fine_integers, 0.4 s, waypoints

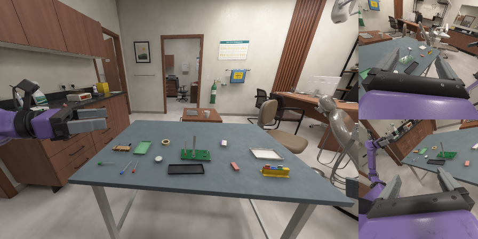R 279 -184 314, 56 78 -29, 75 -62 -21, 94. L 417 308 339, 65 -76 -7, -76 -65 1, 94. Camera 141 19 464, 91 19 -37, 20 -98 0
27910,-18438,31367,-19682,-7423,-12954,9400,41656,30816,33915,17772,-8118,16499,9400

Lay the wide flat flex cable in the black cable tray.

27906,-18435,34786,-19678,-7427,-12960,9400,41663,30822,37367,17770,-8113,16503,9400
